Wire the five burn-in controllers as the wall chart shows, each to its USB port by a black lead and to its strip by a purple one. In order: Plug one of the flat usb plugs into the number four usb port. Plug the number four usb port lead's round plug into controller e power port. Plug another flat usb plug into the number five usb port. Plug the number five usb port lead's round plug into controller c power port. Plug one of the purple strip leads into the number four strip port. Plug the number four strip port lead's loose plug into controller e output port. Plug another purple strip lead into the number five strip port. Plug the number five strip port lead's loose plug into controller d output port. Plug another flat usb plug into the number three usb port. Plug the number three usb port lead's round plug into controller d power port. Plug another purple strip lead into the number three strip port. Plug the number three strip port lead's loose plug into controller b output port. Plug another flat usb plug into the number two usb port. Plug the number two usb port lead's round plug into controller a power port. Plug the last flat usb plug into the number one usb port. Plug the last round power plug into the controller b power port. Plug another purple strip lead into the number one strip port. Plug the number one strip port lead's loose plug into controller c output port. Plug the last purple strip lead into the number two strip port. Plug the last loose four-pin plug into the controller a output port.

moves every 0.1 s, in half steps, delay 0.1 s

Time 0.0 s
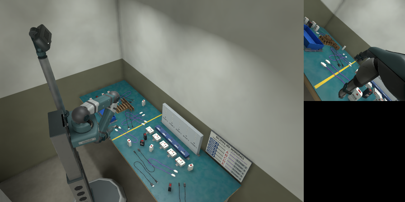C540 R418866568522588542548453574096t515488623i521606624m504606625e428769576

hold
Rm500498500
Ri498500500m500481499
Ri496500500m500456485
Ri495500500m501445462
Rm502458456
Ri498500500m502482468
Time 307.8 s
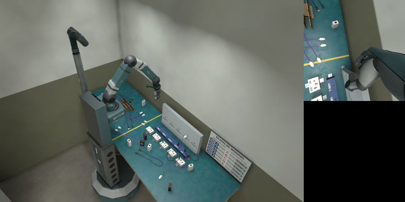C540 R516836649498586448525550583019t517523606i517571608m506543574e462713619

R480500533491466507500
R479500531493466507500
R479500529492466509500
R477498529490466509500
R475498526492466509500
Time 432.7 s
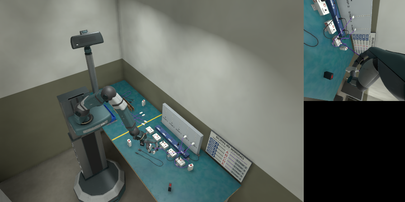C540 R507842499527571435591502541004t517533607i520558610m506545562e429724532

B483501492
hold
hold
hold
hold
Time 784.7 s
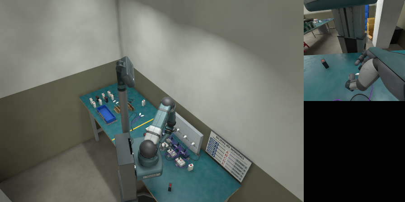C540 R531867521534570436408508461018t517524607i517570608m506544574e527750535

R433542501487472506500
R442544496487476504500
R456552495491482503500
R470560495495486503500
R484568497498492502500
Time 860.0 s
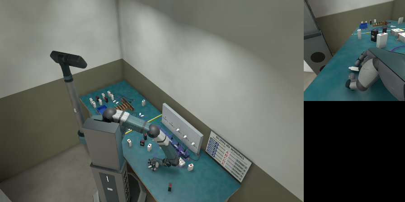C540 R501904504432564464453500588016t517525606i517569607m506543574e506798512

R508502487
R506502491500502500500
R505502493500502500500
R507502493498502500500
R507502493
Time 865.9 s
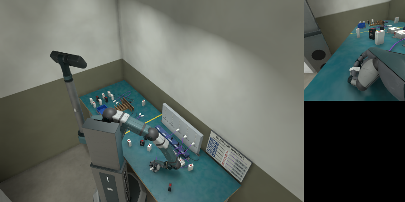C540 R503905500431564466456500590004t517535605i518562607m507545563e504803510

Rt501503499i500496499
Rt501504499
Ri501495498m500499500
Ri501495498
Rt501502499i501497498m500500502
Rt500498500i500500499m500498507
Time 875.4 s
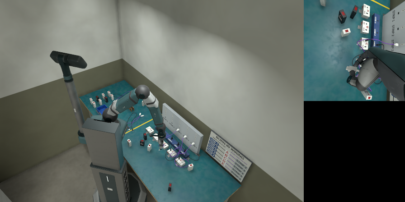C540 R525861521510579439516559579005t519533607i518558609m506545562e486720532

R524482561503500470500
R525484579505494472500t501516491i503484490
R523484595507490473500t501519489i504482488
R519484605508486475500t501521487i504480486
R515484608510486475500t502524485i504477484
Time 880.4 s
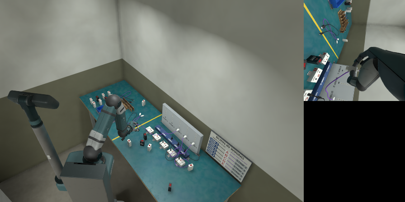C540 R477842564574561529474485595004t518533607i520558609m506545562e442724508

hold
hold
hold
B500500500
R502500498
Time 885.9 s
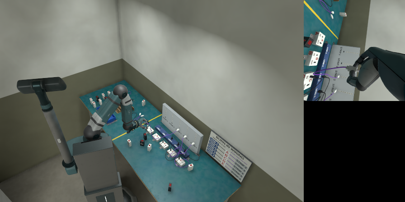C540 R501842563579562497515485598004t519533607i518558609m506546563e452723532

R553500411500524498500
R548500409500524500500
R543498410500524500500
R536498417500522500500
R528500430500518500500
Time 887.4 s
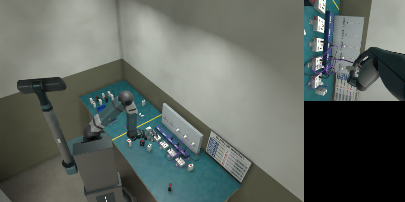C540 R514842533575561475542485590004t518533607i520558610m506545561e461723517

B501500500
B508500509
B521500524
R497500506 B536501540
B547502549
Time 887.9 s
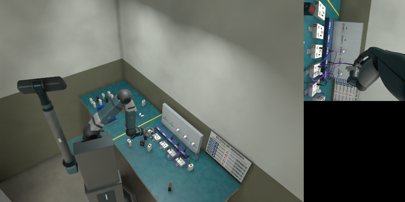C540 R508842548577561481534485593004t518533607i520558610m506546562e455723528

R497500506 B554502558
B556502561
B554502561
B546502555
B535501541
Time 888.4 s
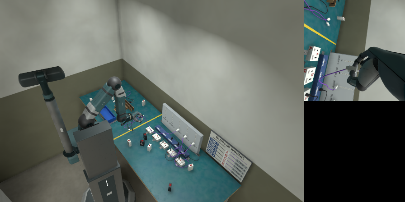C540 R478842595579561498513485598004t518533607i520558610m506546562e432723563

B520500523
R503498494 B509500505
B509500492
R502500498 B518499479
B530499465
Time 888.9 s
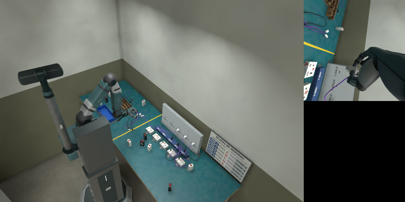C540 R473842602579561500512485598004t518533607i520558610m506546562e426723571

B541498451
R500500500 B550497441
B557496431
B563495426
B567494421
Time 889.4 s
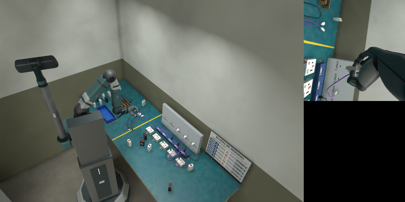C540 R476842605577561482533485593004t518533607i520558610m506546562e424723584

B569494420
R502500498 B569494422
B567495425
B563495429
B557496435
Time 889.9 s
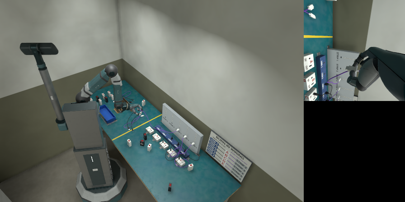C540 R482842608569561461558485580004t518533607i520558610m506546562e426723602

B549496445
R500500498 B541497455
R500500498 B531498467
R500500500 B520498480
B509499491
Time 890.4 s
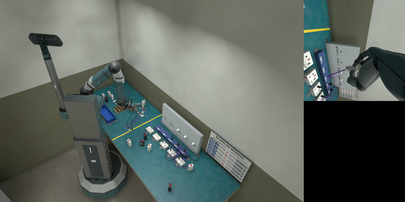C540 R485842609562561451570485570004t518533607i520558610m506546562e429723612

R500500498
hold
hold
hold
R509502495 B500500500
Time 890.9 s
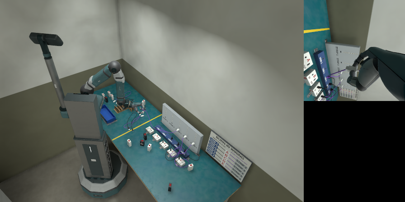C540 R486842610562561451570485570004t518533607i520558610m506546562e430723613

R520506487498502500500
R536512478498504500500
R552518470496506501500
R568520458496508501500
R576524448494508501500t501518489i502482487m500500501
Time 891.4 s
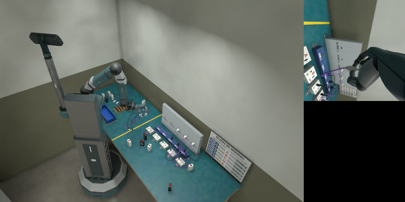C540 R496846603560560447573487567004t518533607i520558610m506546562e433727610

R579526442494508501500t502521487i503479485
R577526440494508501500t503524485i504477483
R573528437494508501500t503526483i505475481
R567532438496508499500t504528480i506473478
R553544448496508499500t504529479i507473477
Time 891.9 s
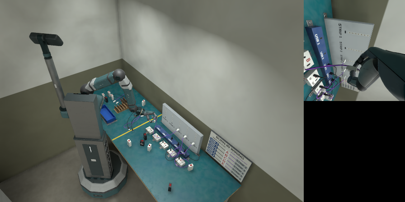C540 R514853588555558440577491563004t517533607i518558610m506546563e438736603

R539558460
R524574476498502502500
R512584488
R505586497500500500500
R500580500
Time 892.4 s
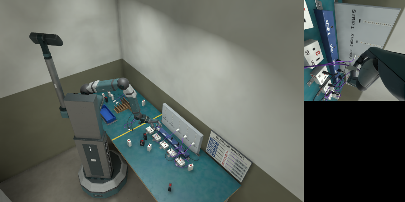C540 R522873580553557437580493560004t517533607i518558610m506546563e447757598

R498570502
R498560502t504527480i507473478
R500548502t503524484i505476482m500500499
R500536502t503521488i505479486m500501498
R500524502t502517491i504483489
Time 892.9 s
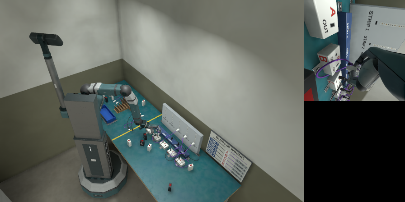C540 R522888580553557437580493560004t517533607i518558610m506546562e450771597

R500514502t502515492i503484490m500500499
Rm500499501
R500502502
R500500500498500500500
hold
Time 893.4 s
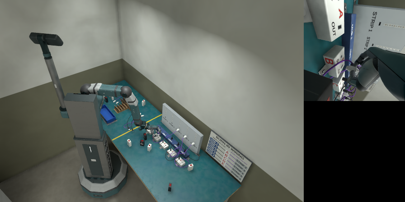C540 R522890580553557437579493560004t518533607i519558610m506545562e450773598

hold
R500504500500500498500
R498508500501500496500
R498514498501502494500
R498516498
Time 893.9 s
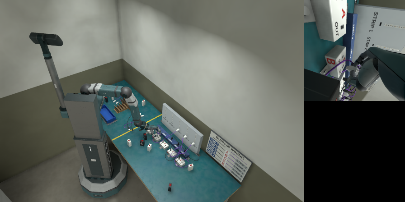C540 R522891580554555437580491560004t518533607i519558610m506545562e450776597

R498512500
R500508500500500498500
R500508500
R500508500
R498510500t502517491i503483489m500500501
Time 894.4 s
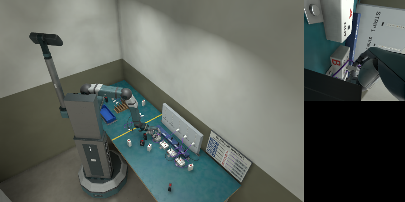C540 R522893580555554437580490560004t517533607i519558610m506545562e450779597

R498514500t503520489i504480487
R496514499t504522486i505478484
R496516499t505524485i506476482
Rt505526483i506474480
Rt506528481i507472477
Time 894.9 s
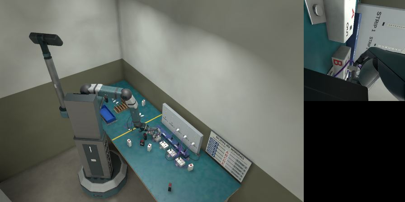C540 R522894580555554436580489560003t515534606i518559610m506545563e450780597

hold
hold
R498506500
R498502502
R498504502
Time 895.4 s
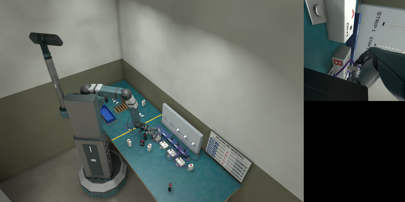C540 R522894580555555436580490560003t515534606i518559610m506545563e450779597

R498508500
R496510499
R496512499
R496514499
R496516499
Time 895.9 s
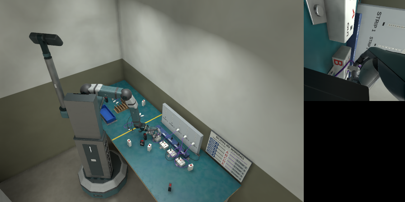C540 R522894580555554436580489560003t514535606i518559610m506545563e450780597

R496518499
hold
R494518499502500502500
hold
hold
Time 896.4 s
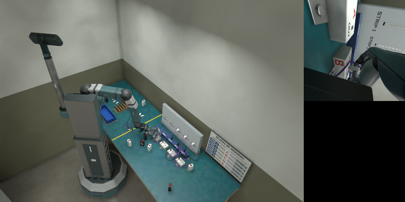C540 R521895579555555437580489559002t513535605i518559610m506545563e450780597

R496506501504500503500
R498498502506502503500
R500498498510504502500
R498500498512506500500
R498502498510506500500
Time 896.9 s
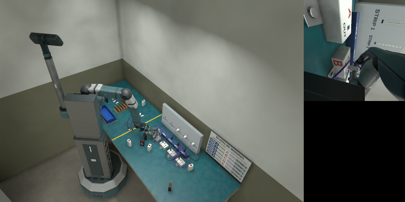C540 R521894579552559439582486556002t514535606i518559610m506545563e450778597

R498504498506504501500
R498508498
R498510500
R496512499
R496514499
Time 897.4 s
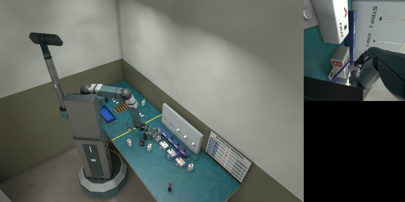C540 R521895579551561440583484554002t514535606i518559609m506545563e450778596

hold
hold
R496508499
R498504500
R498500502
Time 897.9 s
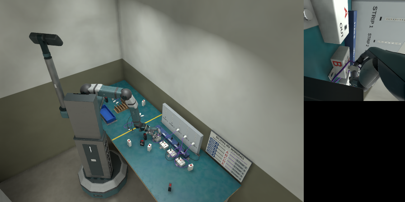C540 R521895579551561440583484554002t514535606i518559609m506545563e450778596

R500494502
R502488502500500500500
R502486500t506526482i506473479
R500488500t506523486i506476483m500500499
R502490500t505519488i504479486m500501497
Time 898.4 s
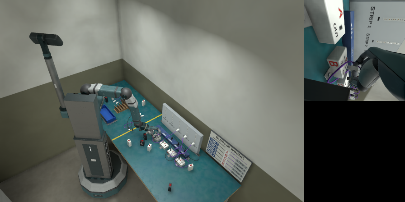C540 R521892579551561440583484554002t515535606i518558609m506545563e450776596

R502492502t504515491i503483489
Rt503514492i503484490m500500499
R500500500m500499501
hold
R500500500498500500500
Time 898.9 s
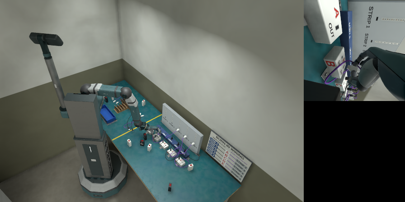C540 R522891579551561440583484554003t516534606i520558609m506545561e450775597

R500500500494498497500
R500500500489496492500
R502500498486496489500
R502500498487496492500
R500502500491498494500
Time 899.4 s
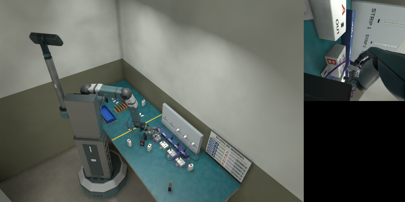C540 R522891579556553437580485558003t516534606i520558609m506545561e450778597

R500500500
hold
R500498500500500500500
R500498500
R500488502496498499500
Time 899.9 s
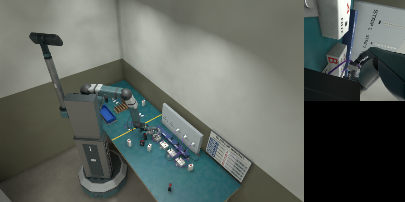C540 R522891579557551436579485559003t516534606i520558609m506545561e450779597

R500474502492496499500
R499456504486494498500
R499446504482494497500
R500450502484494497500
R500464500488496498500
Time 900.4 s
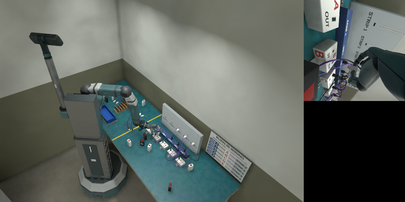C540 R522880580561542433576491564003t516534606i520558609m506545561e450770598

R500480500
hold
hold
hold
B498500502
B490500507
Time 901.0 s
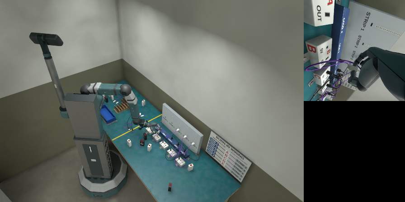C540 R522877580562540433576492565003t516534606i520558609m506545561e449768598

B479500515
B467499523
B457499530
R500500500 B449498536
B442498541
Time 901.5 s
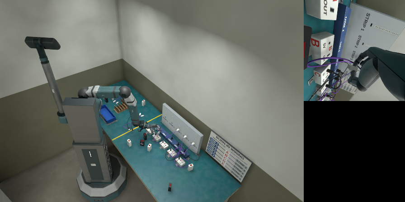C540 R523877576568540439569492572003t516534606i520558609m506545561e449768587

B436497545
R500500500 B433497547
B431497548
B431497547
B434497547
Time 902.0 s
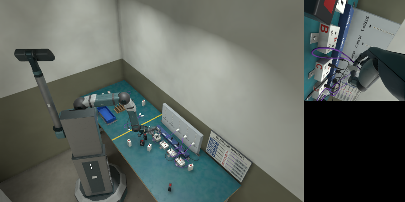C540 R524877569577540451556492582003t516534606i520558609m506545561e449768567

B438497544
B445498539
B452498533
B461499527
R500500502 B472499519
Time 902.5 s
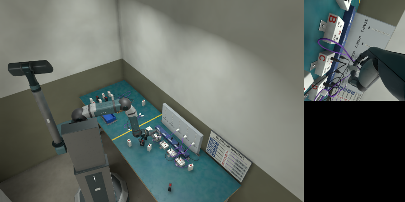C540 R527877563583541463544492589003t516534606i520558609m506545561e453768551

R500500500 B483500511
B495500504
R500500500 B507500498
B519500493
B529499488
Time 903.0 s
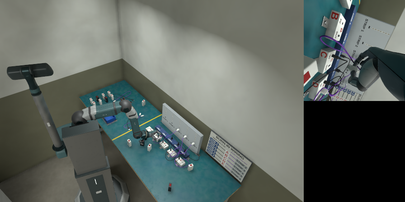C540 R527877563584541463544492590003t516534606i520558609m506545561e453768551

B539499484
B549499480
B557499477
B563498472
R500500500 B566498469
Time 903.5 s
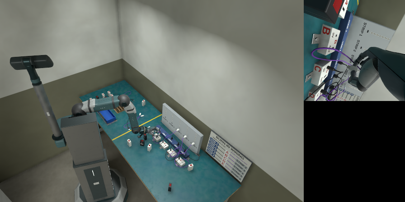C540 R523877575580540456551492586003t516534606i520558609m506545561e448768569

B568498468
B569498469
B567498469
B563498471
B557499473
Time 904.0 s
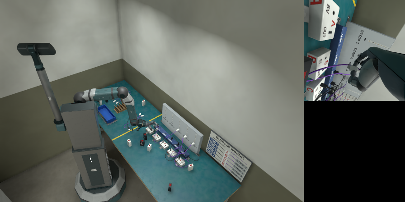C540 R518877592574540447561492579003t516534606i520558609m506545561e443768594

B551499477
B542499480
B531499485
R500500498 B520500491
B509500496
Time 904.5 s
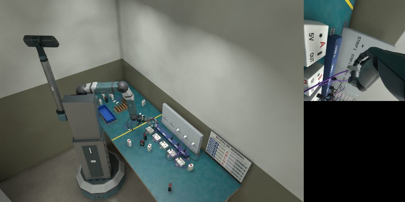C540 R517877601571540442566492575003t516534606i520558609m506545561e442768607

B505500489
B509500473
B517499455
R500500502 B522499443
B524498438
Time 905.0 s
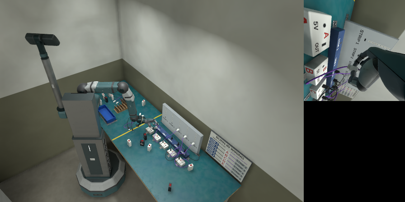C540 R517877590564540434574492567003t516534606i520558609m506545561e443768606

B524498439
B521499448
B516499463
B508500480
R500500498
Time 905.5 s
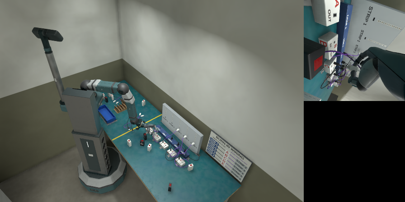C540 R514877574552540425584492554003t516534606i520558609m506545561e444768601

R500500500
hold
hold
hold
hold
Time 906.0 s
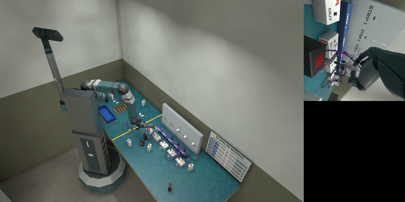C540 R514877574552540425584492554003t516534606i520558609m506545561e444768601

R513506510498498500500 B500500500
R525512520496494497500
R536524528498494498500
R538530529500494500500
R525528522502496502500t504516491i502483489m500500501
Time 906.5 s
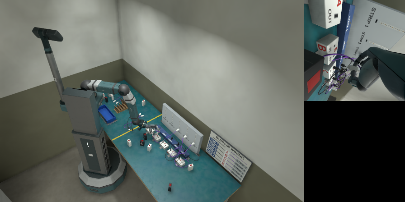C540 R520882578556539427581492558003t516534606i520558609m506545561e445775604

R510520512502498502500t504519490i503480487
R503510505i503481487
Rt503515493i503484491
hold
hold
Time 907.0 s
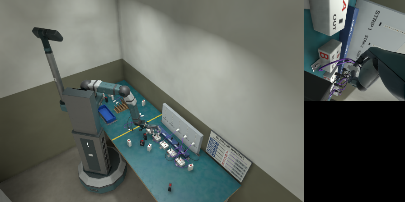C540 R522885580556540428581492558003t516533607i518558609m506545562e446777605

Rt503515492
hold
R500504500
R500508500500500502500
R500514500
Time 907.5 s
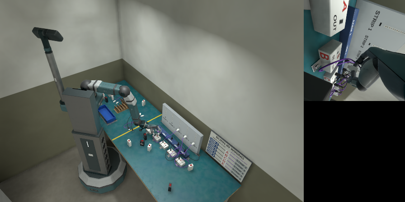C540 R522885580556540428581493558003t516533607i518558609m506545562e446777605

R500516500498500502500
R500518502498498502500
R500518502497498504500
R500520502
R500518500
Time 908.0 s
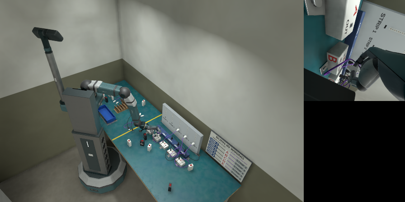C540 R522890580556540427580496559003t516533607i518558609m506545562e446782605

R502516500498500502500
R500514500
R500510502
R500508500500500500500
R500508500
